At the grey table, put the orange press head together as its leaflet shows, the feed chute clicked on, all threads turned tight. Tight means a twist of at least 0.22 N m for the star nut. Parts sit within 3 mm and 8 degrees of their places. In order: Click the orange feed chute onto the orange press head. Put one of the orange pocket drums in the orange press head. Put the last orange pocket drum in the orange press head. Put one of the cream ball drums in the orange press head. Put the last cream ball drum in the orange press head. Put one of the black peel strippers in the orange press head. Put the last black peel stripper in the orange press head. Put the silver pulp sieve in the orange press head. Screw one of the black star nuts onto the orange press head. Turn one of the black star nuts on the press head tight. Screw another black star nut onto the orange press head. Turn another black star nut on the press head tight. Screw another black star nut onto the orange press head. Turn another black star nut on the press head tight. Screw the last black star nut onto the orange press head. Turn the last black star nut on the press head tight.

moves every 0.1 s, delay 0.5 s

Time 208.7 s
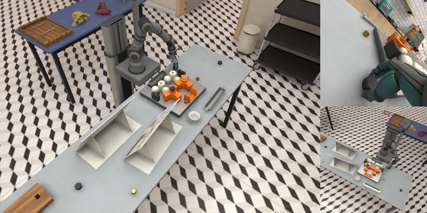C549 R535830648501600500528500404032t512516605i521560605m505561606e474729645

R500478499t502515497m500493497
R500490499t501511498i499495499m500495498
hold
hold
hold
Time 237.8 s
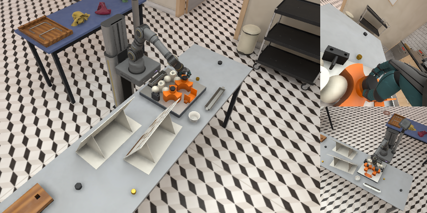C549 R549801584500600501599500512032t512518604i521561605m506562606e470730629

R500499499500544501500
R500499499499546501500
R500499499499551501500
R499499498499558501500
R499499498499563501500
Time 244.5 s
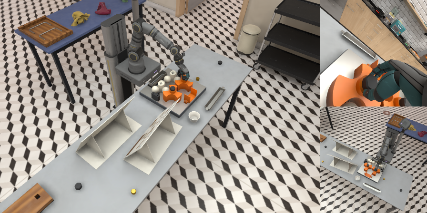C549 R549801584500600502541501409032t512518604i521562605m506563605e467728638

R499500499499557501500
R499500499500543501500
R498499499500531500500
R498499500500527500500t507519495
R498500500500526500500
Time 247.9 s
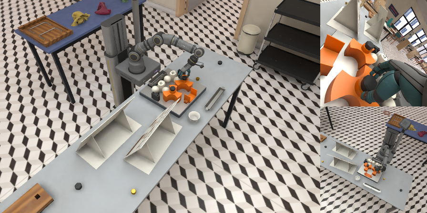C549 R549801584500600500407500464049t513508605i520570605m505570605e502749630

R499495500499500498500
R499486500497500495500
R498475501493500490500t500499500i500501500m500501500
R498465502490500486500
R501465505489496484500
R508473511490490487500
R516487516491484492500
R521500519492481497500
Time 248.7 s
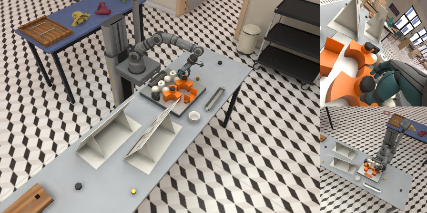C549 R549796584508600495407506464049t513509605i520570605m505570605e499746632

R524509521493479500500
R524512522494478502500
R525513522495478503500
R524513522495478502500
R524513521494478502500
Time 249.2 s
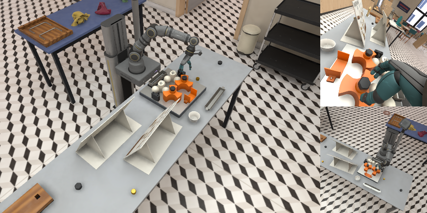C549 R555788590525596485417513445049t513508605i520570605m505570605e490737638

R524513522494478501500
R524513522494478501500
R524513522494478501500
R524513521494477500500
R524513522494477499500
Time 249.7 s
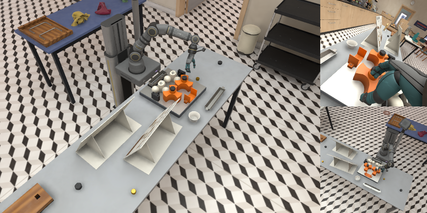C549 R565793599526595485437505422049t513508605i520570605m505570605e490737643

R524513521494478499500
R524513522494478498500
R524513521494478498500
R523513522494477497500
R523512521494478497500
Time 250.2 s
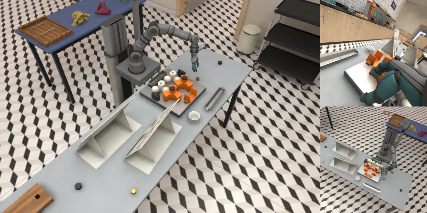C549 R576799609530594486467496406049t513508605i520570605m505570605e491738646

R523512521495478497500
R524512521495478497500
R524513521495478497500
R522512519495480497500
R517509515496483498500
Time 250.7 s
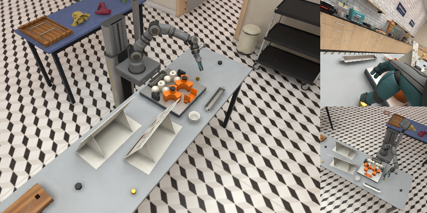C549 R586805619537592488500487401049t513508605i520570605m505570605e493739650

R511506510497488498500
hold
R502501501
hold
hold
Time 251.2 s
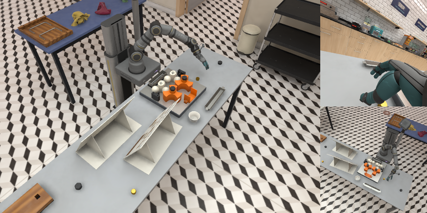C549 R597810628543590494530479407049t513508605i520570605m505570605e495741652

hold
B500503500
B500512500
B500526500
B500540500
B500551500
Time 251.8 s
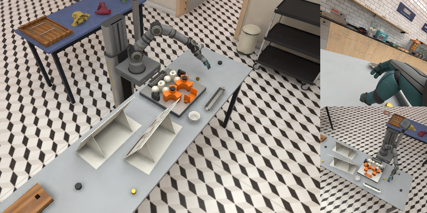C549 R598811630545589495535477409049t513508605i520570605m505570605e495742652

B500559500
B500563500
B500562500
B500557499
B500549499
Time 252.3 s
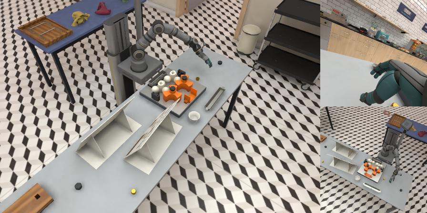C549 R606811639545589495535477409049t513508605i520570605m505570605e505742664

B500537500
B500523500
hold
hold
hold
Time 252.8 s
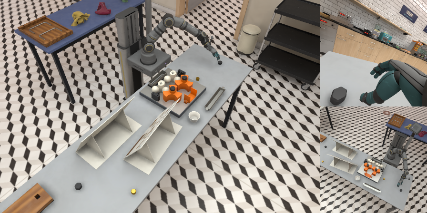C549 R625811663545589495535477409049t513508605i520570605m505570605e523742688

hold
R502503500500500504500
R504507498501500508500
R507512497501500513500
R509515497502499516500
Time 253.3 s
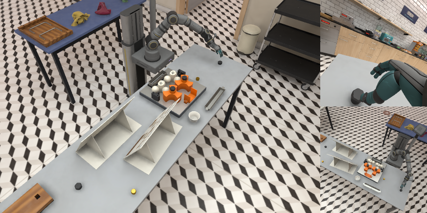C549 R629811669545589495535477409049t513508605i520570605m505570605e527741692

R509517497502499519500
R510518497503499520500
R510518497503499520500
R510519497503499519500
R507521498502499515500
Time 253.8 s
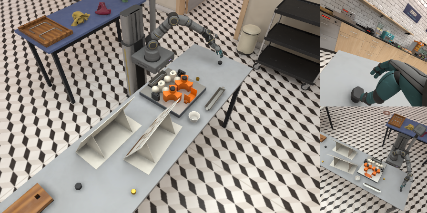C549 R631814669535593495537482409050t513508605i520570605m505570605e531745690

R504523499501499510500
R501522499
R500519499
R500512499
hold
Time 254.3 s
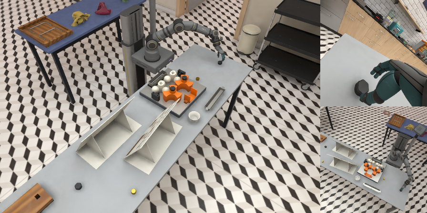C549 R635824668504600499541498409050t513508605i520570605m505570605e543760686

R500501499
Rt500502500i500497500m500497500
Rt500508500i500492500m500491500
Rt500512500i500488500m500488500
Rt500511500i500488500m500488500
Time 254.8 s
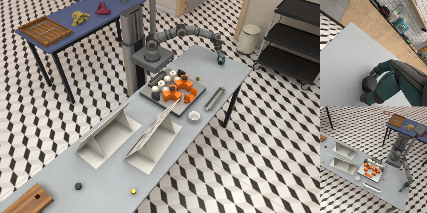C549 R635831668500600499542500409050t513508605i520570605m505570605e545765686

Rt500505500i500490500m500493500
Rt500504499i499500500m500498499
Rt501511498i499499499m500497498
Rt501516496i499498498m500495497
Rt501514497i499496498
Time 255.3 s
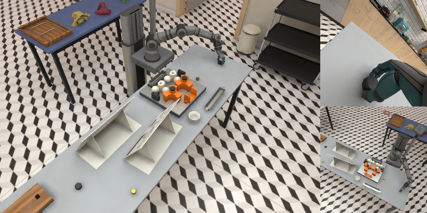C549 R635831668500600499542499409034t513515605i520561606m505562606e545765686

Rt501515497i499492498m500490497
hold
hold
R499490499501500500500t500515497
R498481499
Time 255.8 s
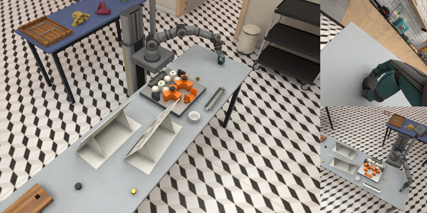C549 R635831668500600499542499409033t513517604i520561605m506562605e545765686

R493471501501501500500
R488468503
R486471504
R487475503
R491477501500500496500
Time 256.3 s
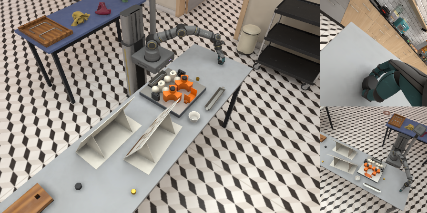C549 R635829668500600500542500409032t513516605i520560605m506561605e545764686

R493475498499499492500
R483473488498495491500
R470473478498491494500
R458477467498488498500
R452482463498486502500
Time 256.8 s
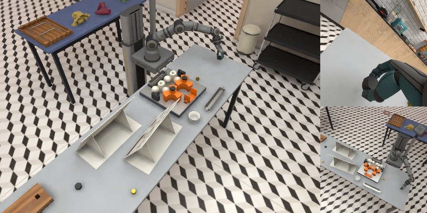C549 R630817670501600500541500409032t513516605i520560605m506561605e539755686

R451485461498485505500
R451486460498485506500
R452486458498485505500
R453486457497485505500
R454486455497485505500
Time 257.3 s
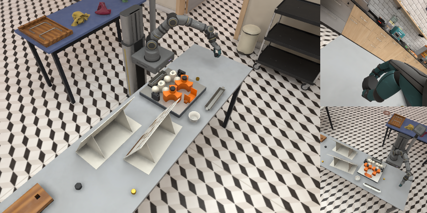C549 R618806660509600498553494415032t513516605i520560605m506561605e522738683

R456486454497486505500
R457486452497486505500
R458486452497486504500
R458487452496485504500
R458487453496485504500
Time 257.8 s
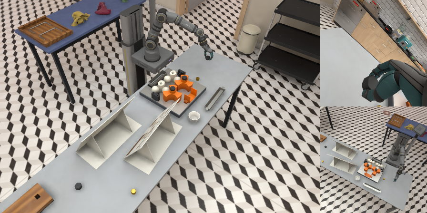C549 R595800639502600495573495432032t513516605i520560605m506561605e503729679

R456487454496485504500
R455486455496485504500
R453486457495485503500
R452486459495484503500t500515497i500493499m499491498
R451487461495484503500
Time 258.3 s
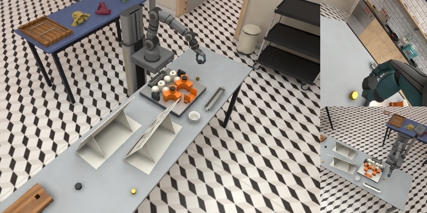C549 R576794618498599490586497449032t513516605i520560605m506561605e493727678

R450487462495484503500
R448487464495485503500
R447486465495485502500
R445486467495484502500
R445486468495484502500
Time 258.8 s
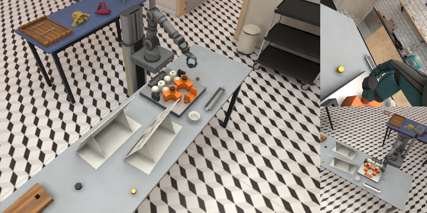C549 R555788600497598483596498471032t513516604i520560605m505561606e489726677

R444486470494484502500
R443486472494484502500
R442488473495484501500
R444492474498485501500
R453506477505487502500
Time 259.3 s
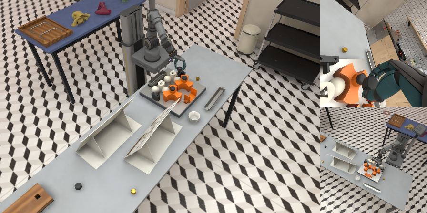C549 R534782586499597475600499492032t513516604i520560605m505561606e490727672

R465522482512490503500
R481535488518494503500
R492540493520498503500
R499536496517500503500
R501528498513500503500
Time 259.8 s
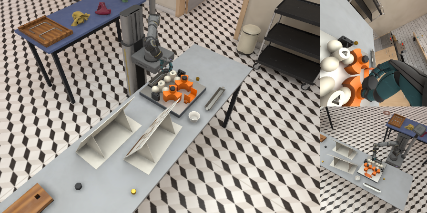C549 R510778574504596471599501516032t513516604i520560605m505561606e491732658

R501516499508500501500
hold
hold
hold
hold
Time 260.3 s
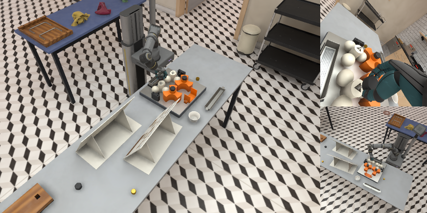C549 R505793571500600497598500521032t513516604i520560605m505561606e492742641

hold
R501500500
R502500501
hold
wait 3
R500502500500499500500
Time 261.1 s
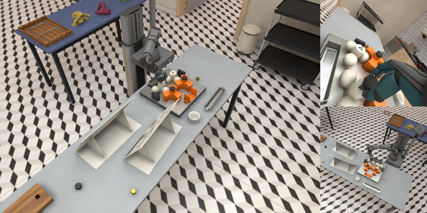C549 R505795572500600500598500521032t513516604i520560605m505561606e492743640

R500504499499498499500
R500506499499497499500
R500506499
R501506500
R501506500
R501506500
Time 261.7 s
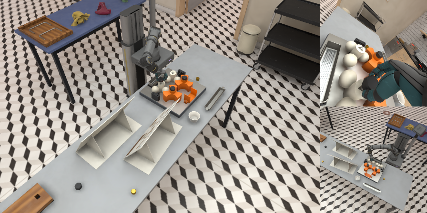C549 R505796572501600500598499522032t513516604i520560605m505561606e492743640

R500507500
R500507500
R500506500
R500504500
hold
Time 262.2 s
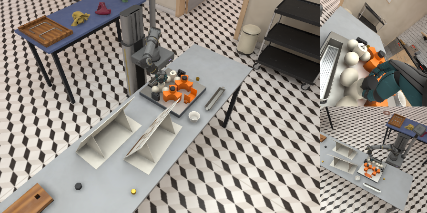C549 R505799572501600499597499524032t513516604i520560605m505561606e492744639

hold
R500501499500501501500
R499500499501506501500
R499500499501526501500
R499500499501547501500m499490496
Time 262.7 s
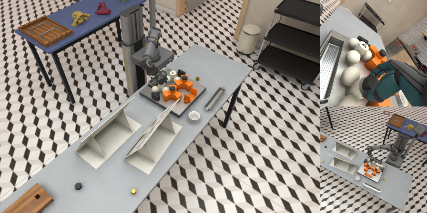C549 R505801572501600499597499524032t512516604i520560605m505561606e493744639

R499500499500562501500
R499500500500568500500
R498500500500569500500
R498501500500569500500
R498501500500563500500
R498500501499556500500e503492529
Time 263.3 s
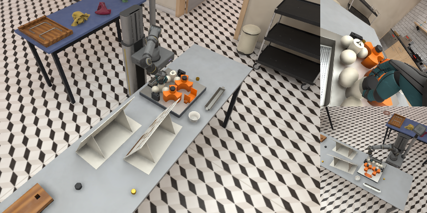C549 R506801571500600500599500489032t512516604i521560605m505562606e493737649

R499500501499551500500
R500501500500550500500
R499501500500550500500
R499500500500554501500
R499500500499560501500
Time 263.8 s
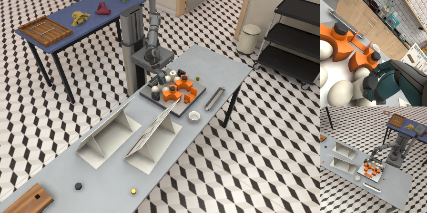C549 R505801571500600501537501407032t512518604i521561605m504562605e493728668

R499499500499566502500
R499499500499569501500
R499500500500569501500t501511498m501491498
R499500500500569501500t501513498
R500500500500568501500t501514497
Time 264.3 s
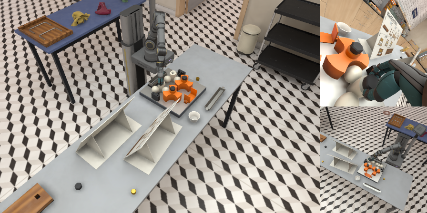C549 R505801571501600501469502405031t513518604i521561605m504562605e509732671

R500500500500568500500t501515497
R500500501501555500500i498493499
R500500501501533500500
R500500501501513500500
hold
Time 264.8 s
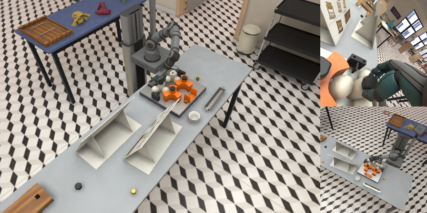C549 R505801571500600499402500479032t513516605i521560605m505560605e530753655

hold
hold
R500500500500500499500t501508499i499497499m500496499
Rt500501500i501500500m500499500
Rt500499500i500501500m500501500
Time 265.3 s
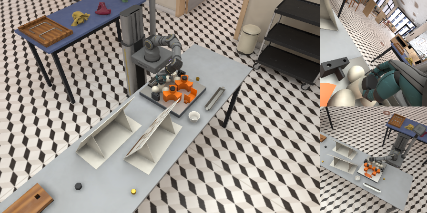C549 R505801571499600500408499539032t512516605i521560606m505560605e526762642

R500500500500500500500t500499500i500502500m500502500
R500500500500501500500t500498500i499502500m500502500
R500500500500497500500t500497500i500503500m500503500
R500499499500479500500t500495500i500506500m500506500
R500499500500458500500t500497500i500505500
R500498500500443500500t500499500
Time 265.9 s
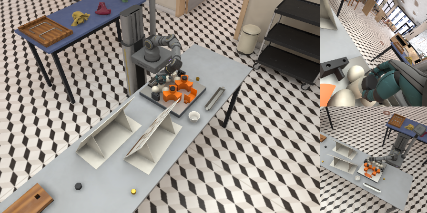C549 R505801571500600500408500539036t512514605i521562606m505562606e525761642

R500499501500437501500i499501500e504461556
R500500500500436501500
R500500500500436501500
R500500500500436501500
R500500500500436500500
R500501500501436500500
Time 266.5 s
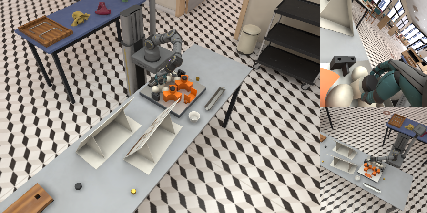C549 R505801571501600500400501492045t512510605i521567606m505568606e529751657

R501501500501437500500
R500500500500442500500
R500497500499447499500
R499497499500449499500
R500497499500447499500e487503482
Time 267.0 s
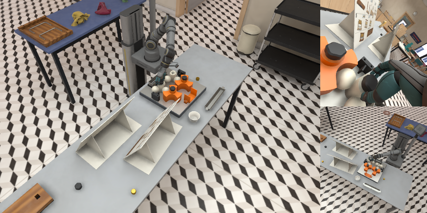C549 R505801571499600502460501408045t512510605i520568606m505568606e510732671

R500498498500443499500
R501498498500440498500
R501499498500438498500
R501500499501436498500
R500500499501436499500
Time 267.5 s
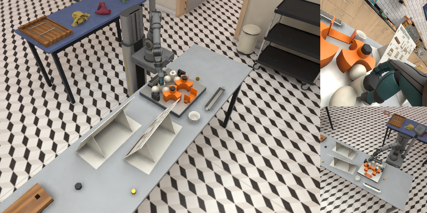C549 R505802572497600502534502406045t512510605i520568606m505568606e493729668

R500500500502436499500
R500501500502436499500
R500501500502437499500
R500501500501443500500t501504500i500496500m500495500
R500500500501462500500t501510500i500490500m500490500
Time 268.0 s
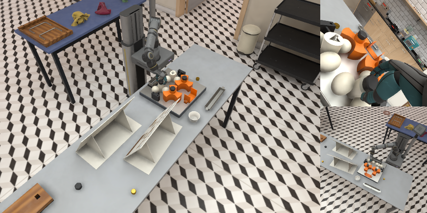C549 R505801571497600499595502470045t512510605i520568606m505568606e492736649

R500500501t500512500i500489500m500488500
R499500501501495500500t500504499i500498499m500498499
R499500500500505500500t500507498i499497499m500498498
R500500500500525500500t501513497i499496498m500496497
R500500500500546500500i499494499
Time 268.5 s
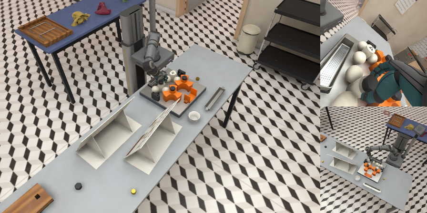C549 R505801571499600498581502559041t513512605i520566606m505566606e491753631

R500499500500559500500t501513497i499492498m500492498
R500499500500563500500i499492499e505459546
R500499500499563500500
R500499500499563500500
R500499500499563500500
